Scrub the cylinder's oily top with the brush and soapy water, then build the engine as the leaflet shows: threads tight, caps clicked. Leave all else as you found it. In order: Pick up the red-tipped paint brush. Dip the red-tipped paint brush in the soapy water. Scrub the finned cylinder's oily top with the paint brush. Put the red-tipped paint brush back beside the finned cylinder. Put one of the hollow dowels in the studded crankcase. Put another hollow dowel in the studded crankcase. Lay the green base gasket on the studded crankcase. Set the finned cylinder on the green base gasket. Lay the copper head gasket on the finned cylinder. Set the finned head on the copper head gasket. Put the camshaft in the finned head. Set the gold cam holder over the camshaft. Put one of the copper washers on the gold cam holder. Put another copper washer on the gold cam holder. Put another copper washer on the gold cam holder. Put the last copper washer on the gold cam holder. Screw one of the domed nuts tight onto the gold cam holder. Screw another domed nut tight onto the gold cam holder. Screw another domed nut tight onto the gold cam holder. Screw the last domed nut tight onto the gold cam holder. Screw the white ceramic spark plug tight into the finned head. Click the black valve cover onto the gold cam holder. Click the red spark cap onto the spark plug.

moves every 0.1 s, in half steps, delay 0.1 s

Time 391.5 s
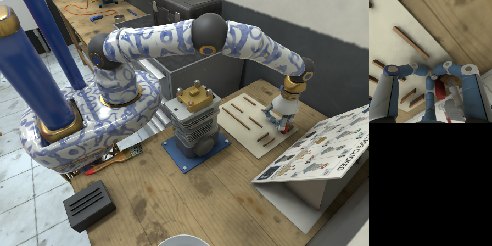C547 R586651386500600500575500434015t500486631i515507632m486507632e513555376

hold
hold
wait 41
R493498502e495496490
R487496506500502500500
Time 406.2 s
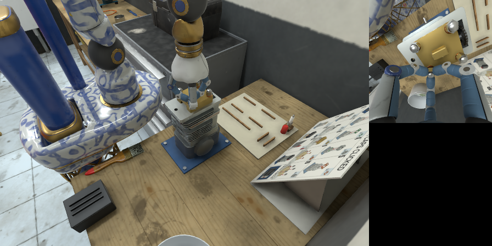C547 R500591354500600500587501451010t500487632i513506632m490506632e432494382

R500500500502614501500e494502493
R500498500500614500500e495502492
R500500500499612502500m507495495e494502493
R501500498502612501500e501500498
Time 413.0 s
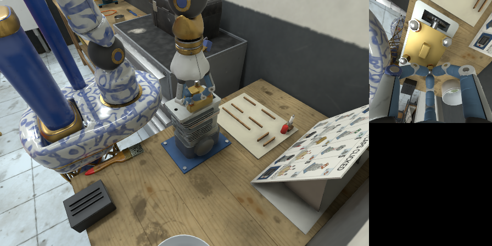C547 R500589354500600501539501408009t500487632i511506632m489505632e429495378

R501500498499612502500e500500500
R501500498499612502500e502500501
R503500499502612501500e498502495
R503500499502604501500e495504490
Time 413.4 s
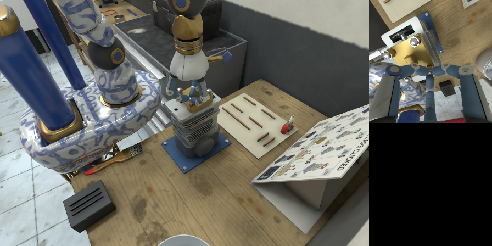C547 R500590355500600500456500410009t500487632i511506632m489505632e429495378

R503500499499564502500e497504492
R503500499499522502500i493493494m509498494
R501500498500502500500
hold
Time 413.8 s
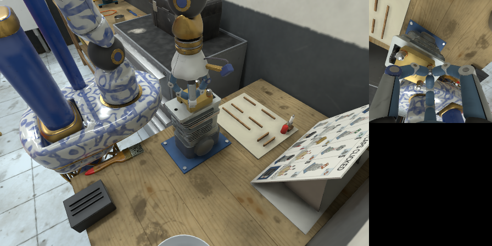C547 R500590355500600500418500443009t500487632i511506632m489505632e429495377

hold
Rt500505497i494495496m507498496
R503500499500494500500t500502499i498498499m503499499
R503500499500486500500t500499500i501500500m499500500
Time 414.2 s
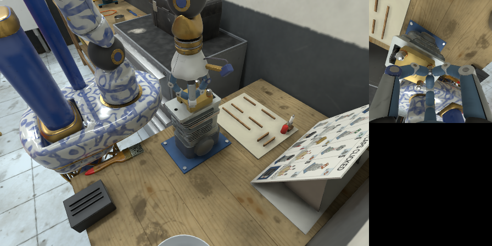C547 R500590355500600500418500443009t500487632i511506632m489505632e428495377

R501500498500474500500t500498500i501501500m499501500
R501500498500438500500t500497500i502501500m498501500
R500500500501402498500t500497500i503502500m498502500
R500500500501390498500t500497500i504502500m497502500
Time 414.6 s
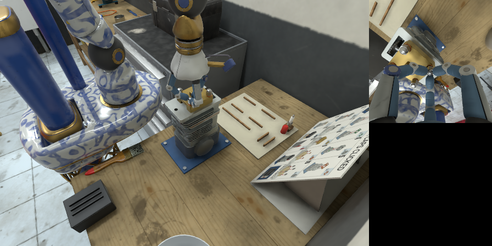C547 R500589354500600500442500418013t500485632i512507632m487506633e427497372

R499500502501388498500m497502500e476544416
R501500503500386500500t500498500m498502500
R500502500498388499500
R500500500501388498500e491556428
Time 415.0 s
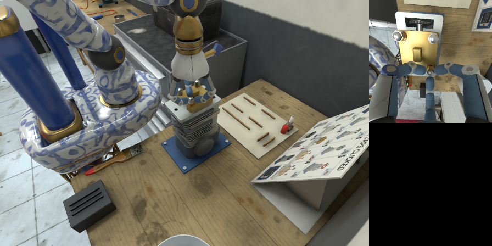C547 R500590354500600500524501403020t500482632i516509632m485508633e421506354

R500500500501388498500
R501500498501388498500
R502500501500388500500e508560441
R502500501498388499500
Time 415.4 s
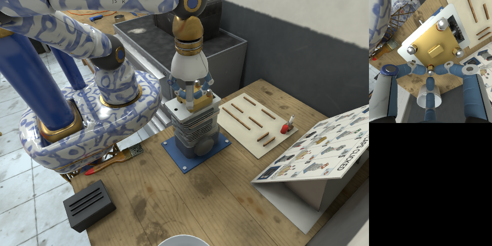C547 R500589354500600501589500455020t500481632i516509632m484509633e420518340

R500500500500388500500
R499500502500388500500e517562455
R502500501501388498500
R502500501501388498500
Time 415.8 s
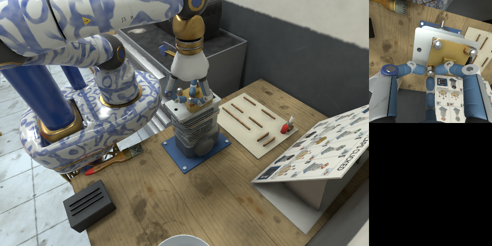C547 R500589354500600500593500538020t500481632i516509632m484509633e423532329

R500500500498390499500
R499500502498390499500
R501500503501388498500e511522489
R502502501501388498500e503502499
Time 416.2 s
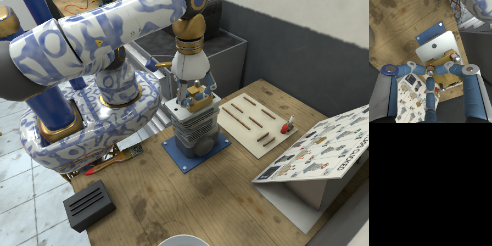C547 R500590354500600500533500594020t500481632i516509632m484509633e427544322

R500500500498388499500e499494502
R500500500498388499500e499496502
R499500502501388498500e501504498
R499498502501388498500e501504498
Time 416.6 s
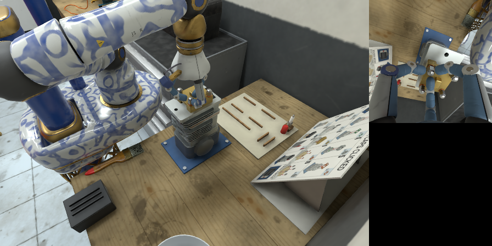C547 R500590354500600500450500587020t500481632i516509632m484509633e428544322

R500498500501396498500e503504499
R500500500500434500500e500500500
hold
hold
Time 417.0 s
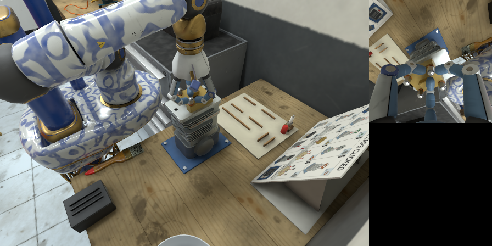C547 R500590354499600500409500542020t500481632i516509632m484509633e428545322

R500500500500500500500
hold
Rt500503500i498499500m503499500
R500500500500502500500t500505500i496498500m505498500
R500500500500504500500t500505500i496498500
R500498500500508500500t500504500i496498500m504497500
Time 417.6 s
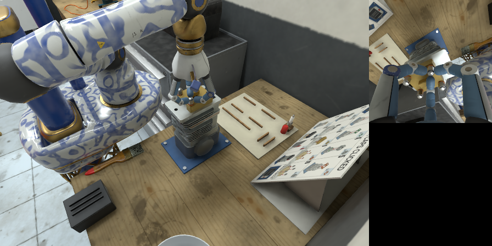C547 R500590354499600500410500543014t500485632i514508633m487508633e428545322

R500498500500520500500t500504500i496498500m504497500
R500500500500556500500t500504500i499500500m502498500
R500502500500594500500t500501499i498499498m502498498
R500502500499610502500t500502497i495497496m505496495
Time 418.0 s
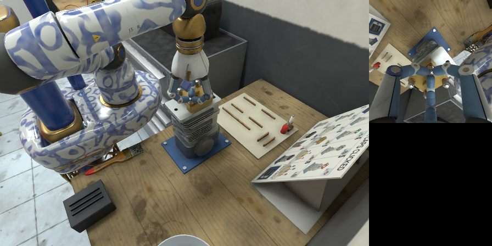C547 R500589354500600500427500568010t500488633i512507633m489507634e426541323

R500502500499614502500
R500500500499614502500m505497497
R501500498500612500500e486446542
R501500498500612500500
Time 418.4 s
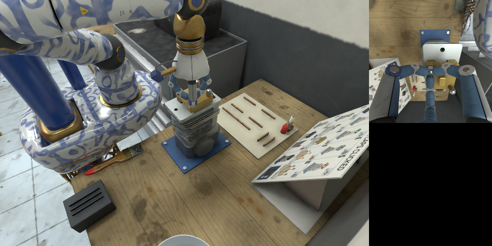C547 R500590354499600500504500600009t500487632i511506632m489505632e422527332

R498500499501614503500t500504498i494497496m506497496
R498500499501614503500t500505497i493496495m507497495
R498500499499612502500m508496495
R498500499499612502500t500506496i492495494m509496494
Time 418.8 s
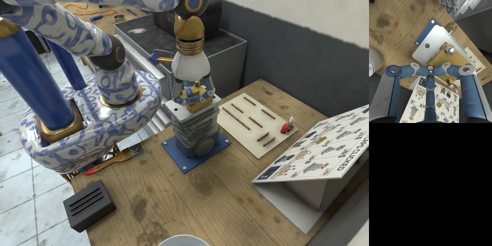C547 R500590354499600500579500562009t500487632i511507632m489506632e421515343

R498500499500614500500i491494494
R498500499500614500500
R498500499499612502500
R500500500499612502500
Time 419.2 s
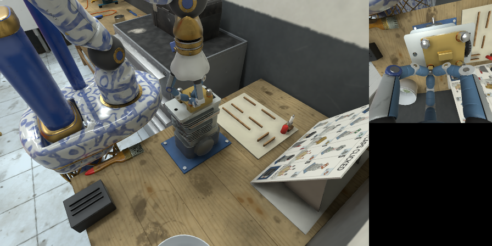C547 R500590354500600501598500480009t500487632i512507632m490506632e422503359

R500500500499612502500
R501500498500612500500e527472568
R501500498500612500500e517486541
R500500500500612500500e507496515
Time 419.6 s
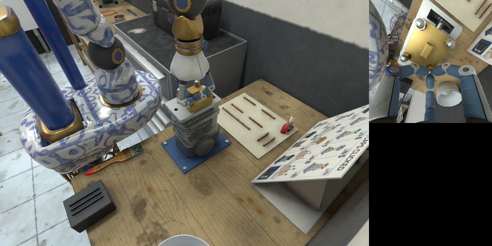C547 R500590354500600500549500413009t500487632i511506632m490505632e428495376

R500500500501612503500e502498505
R500500500501612503500e502500501
R501500498500612500500e498502495
R503500499500614500500e497502497
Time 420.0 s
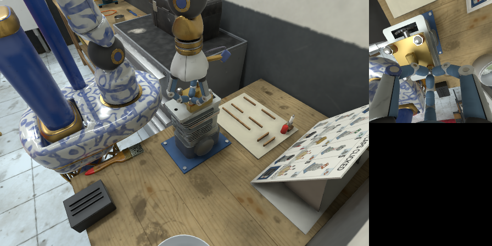C547 R500590355500600501466500406009t500487632i511506632m490505632e429495378

R503500499499606502500e502500501
R503500499499564502500
R503500499500522500500
hold
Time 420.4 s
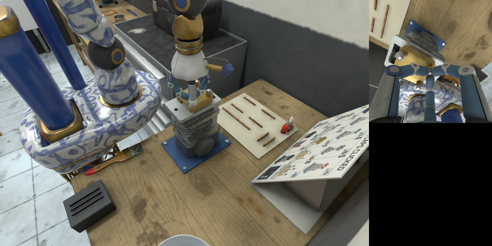C547 R500590355500600500418500443009t500487632i511506632m489505633e430495378

hold
Rt500505497i494496496m508498496
R501500498500494500500t500502499i498498499m503499499
R501500498500486500500t500499500i501500500m499500500
R501500498500474500500t500498500i501501500m499501500
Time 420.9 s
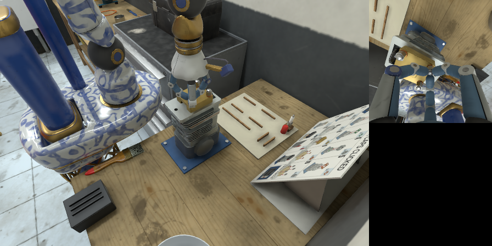C547 R500590355500600500418500442009t500487632i511506632m489505633e429495379

R501500498501438498500t500497500i502501500m498502500
R500500500501404498500t500497500i503502500m498502500e469528424
R499500502501390498500t500497500i504502500m496502500
R500502500500388500500i503502500m496502500
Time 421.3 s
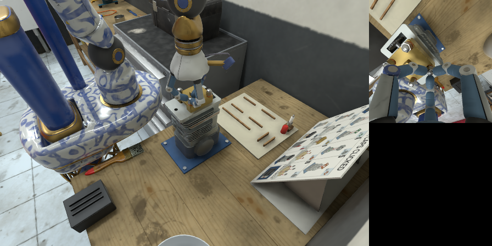C547 R500590354500600500451500413014t500484632i513507632m487507633e425498369

R502502501500388500500e483548421
R501500503501386498500t500499500i501501500
R500500500501388498500m500501500
R500500500498388499500e496556432
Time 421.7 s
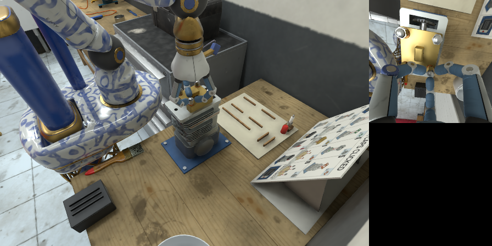C547 R500590354500600501534501406020t500482632i516509632m484508633e421508352

R500500500500388500500
R500500500500388500500
R502500501501388498500
R501500503501388498500e513562449
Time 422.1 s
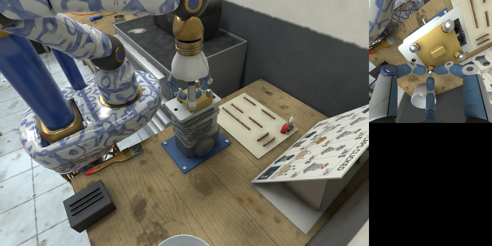C547 R500590354500600500593500464021t500482632i516509632m484509633e421521338

R500500500500388500500
R500500500500388500500
R502500501499388497500e521558463
R502500501499388497500
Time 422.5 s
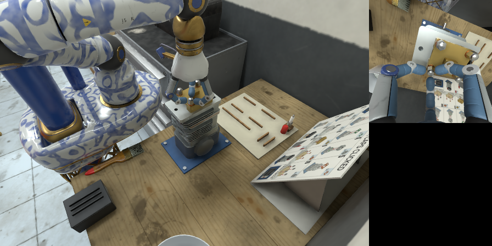C547 R500590354499600501588500547021t500481632i516509632m484509633e423534328

R501500503500388500500
R499500502500388500500e516530487
R500500500498390499500e503506497
R500500500499390497500e502500501
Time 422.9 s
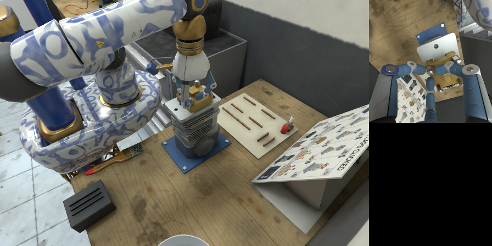C547 R500590354500600501522500598021t500481632i516509632m484509633e427544322

R501500503501388498500e500500500
R499500502500386500500e499496502
R500500500501388498500e497494503
R500500500501396498500e501508496
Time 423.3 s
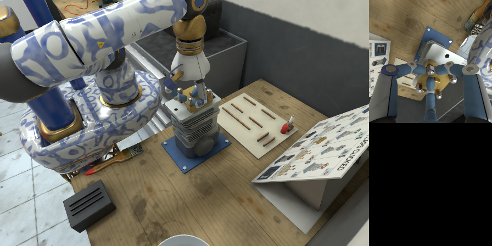C547 R500590354500600500441500581021t500481632i516509632m484509633e428544322

R500498500499436497500
R500500500500478500500
R499500502500496500500
hold
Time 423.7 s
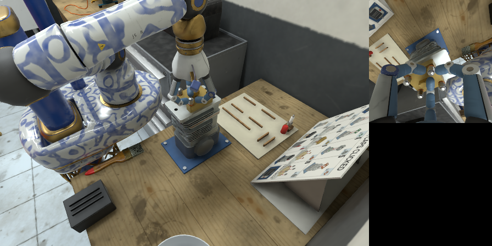C547 R500590354500600500409500542021t500481632i516509632m484509633e428546321

Rt500503500i498499500m503499500
R500500500500502500500t500505500i496498500m505497500
R500500500500506500500
R500500500500510500500t500504500i496497500m505497500
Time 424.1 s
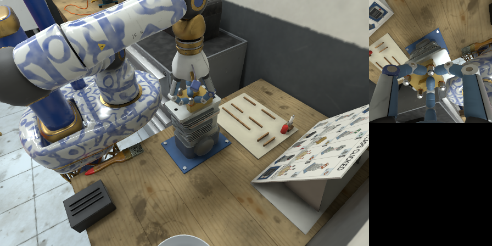C547 R500590354500600500410500543015t500485632i514508633m487508633e428546321

R500500500500518500500t500504500i496497500m505497500
R500500500499554502500t500504500i500500499m505497500
R500500500501594503500t500501499i497499498m503498498
R501502498499610502500t500502497i494497496m505497495
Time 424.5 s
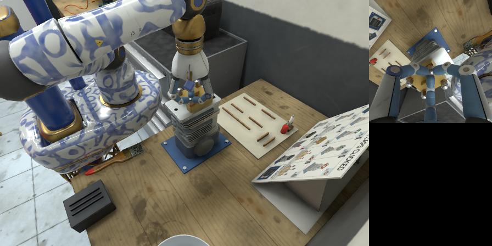C547 R500590354500600500421500561010t500487633i512507633m490506634e427542323

R499502497499614502500t500503497
R498500499500614500500i495497497
R499500497500614500500
R500500500499614502500
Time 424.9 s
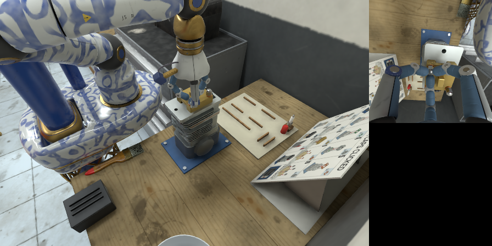C547 R500590354500600500493500600009t500487632i511507632m490505633e422529331

R498500499501614503500m506497496e494446549
R498500499502612501500t500504498i495496497
R498500499499612502500t500504497i494495496m508496495
R498500499499614502500t500505497m508496494
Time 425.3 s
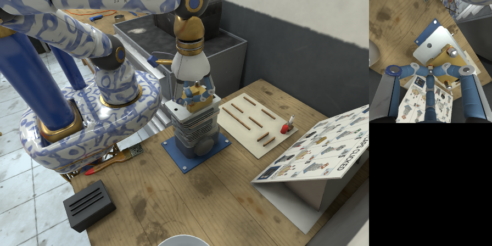C547 R500590354500600501571500570009t500487632i511507632m490506633e420516342

R498500499499614502500i493494495m509495494
R498500499499612502500t500506496i492494494m510495493
R498500499500612500500
R498500499500612500500
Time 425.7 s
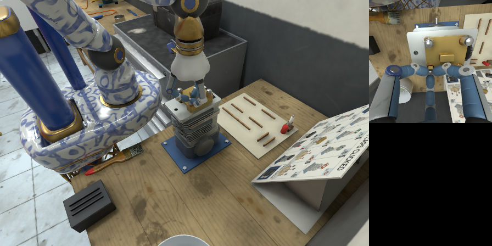C547 R500590354499600500600501491009t500487632i511507632m490506633e423504358

R498500499499612502500
R500500500499614502500
R501500498500614500500e525478559
R501500498500612500500e510492523
